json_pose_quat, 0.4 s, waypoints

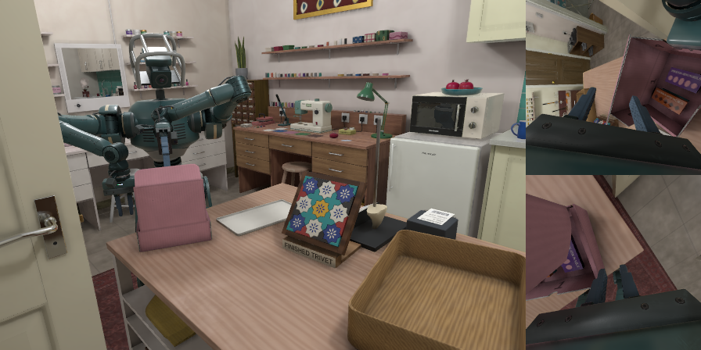R 446 -147 106, 0 0 -100, 4 -100 0, 24. L 475 9 284, 82 2 -57, -57 -3 -82, 60. Base. Camera 1650 55 557, -93 22 -29, 25 97 -4
{"right": {"position": [0.446, -0.147, 0.106], "rotation": [0.002, -1.000, -0.021, 0.002], "gripper": 0.024}, "left": {"position": [0.475, 0.009, 0.284], "rotation": [0.330, -0.638, 0.614, -0.326], "gripper": 0.060}, "base": [0.000, 0.000, 0.000]}

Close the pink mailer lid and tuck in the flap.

{"right": {"position": [0.506, -0.201, 0.101], "rotation": [0.028, -0.988, 0.153, -0.001], "gripper": 0.000}, "left": {"position": [0.517, 0.011, 0.303], "rotation": [0.224, -0.684, 0.657, -0.223]}}
